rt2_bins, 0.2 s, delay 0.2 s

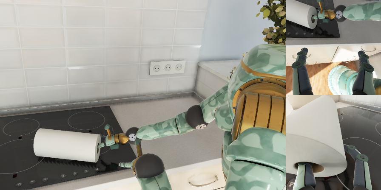R 553 -76 60, 89 33 -31, 35 -94 0, 21, tips 0 -15 95, 0 17 96. L 297 58 170, 46 -68 -58, -80 -60 8, 83, tips 0 50 96, 0 -49 97. Camera 82 574 640, 35 -84 -41, -91 -41 7

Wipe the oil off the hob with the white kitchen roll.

0 129 137 129 129 128 135 236 128 128 128 128 128 128 128 128 128 128 128 128 0 128 128 128 128 128 128
